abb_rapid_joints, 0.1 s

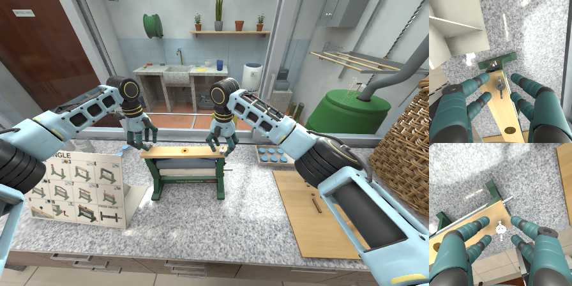R joints 84 8 -66 64 73 -107 170, 552 -36 255, 1 0 -100, -48 -88 -1, 33, tips 18 -25 131, 19 24 131, -19 26 131, -19 -24 131. L joints 95 38 -85 66 90 -99 -169, 583 266 256, 0 -1 -100, 96 -30 0, 34, tips 18 24 131, 19 -26 131, -19 -24 131, -19 25 131. Torso joints 842. Base. Camera 140 0 631, 76 -1 -65, -2 -100 0
T_ROB_R: MoveAbsJ [83.6,8.4,-65.6,64.5,73.0,-107.4,170.4], vmax, fine, tool0;
T_ROB_R: g_MoveTo 33.3;
T_ROB_R: Set_thumb [18.2,-25.2,130.5];
T_ROB_R: Set_index [18.6,24.3,130.9];
T_ROB_R: Set_middle [-18.6,26.4,130.9];
T_ROB_R: Set_ring [-18.6,-24.0,131.0];
T_ROB_L: MoveAbsJ [94.6,38.3,-84.7,66.4,90.4,-98.7,-168.9], vmax, fine, tool0;
T_ROB_L: g_MoveTo 33.5;
T_ROB_L: Set_thumb [18.2,24.2,131.2];
T_ROB_L: Set_index [18.6,-25.5,130.9];
T_ROB_L: Set_middle [-18.6,-23.6,130.6];
T_ROB_L: Set_ring [-18.6,25.1,130.8];
Set_torso [841.8];
Set_base [0.0,0.0,0.0];

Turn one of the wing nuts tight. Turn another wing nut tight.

T_ROB_R: MoveAbsJ [83.7,8.4,-65.7,64.5,73.2,-107.5,167.5], vmax, fine, tool0;
T_ROB_R: g_MoveTo 33.1;
T_ROB_R: Set_thumb [18.2,-25.0,130.5];
T_ROB_R: Set_index [18.6,24.7,130.9];
T_ROB_R: Set_middle [-18.6,24.9,131.7];
T_ROB_R: Set_ring [-18.6,-24.5,131.0];
T_ROB_L: MoveAbsJ [94.6,38.2,-84.6,66.0,90.4,-98.7,-166.1], vmax, fine, tool0;
T_ROB_L: g_MoveTo 33.1;
T_ROB_L: Set_thumb [18.2,24.1,130.4];
T_ROB_L: Set_index [18.6,-24.5,130.9];
T_ROB_L: Set_middle [-18.6,-24.5,130.3];
T_ROB_L: Set_ring [-18.6,25.3,130.8];
Set_base [-0.1,-0.1,0.0];
